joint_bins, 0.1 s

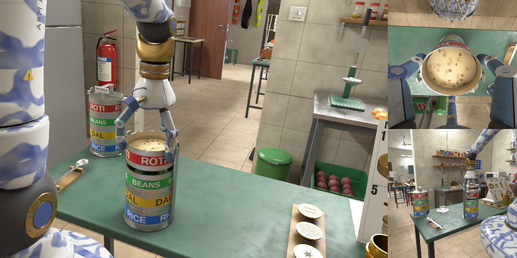R joints -7 4 -6 119 1 57 -63, 411 12 191, 0 0 -100, 44 90 0, 104, tips 0 -63 148, 52 29 147, -51 28 147. Torso joints 496. Base. Camera -127 -288 474, 87 33 -37, 39 -92 9

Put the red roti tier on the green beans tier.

128 129 128 129 128 125 128 160 128 128 128 128 128 128 128 128 128 128 128 128 128
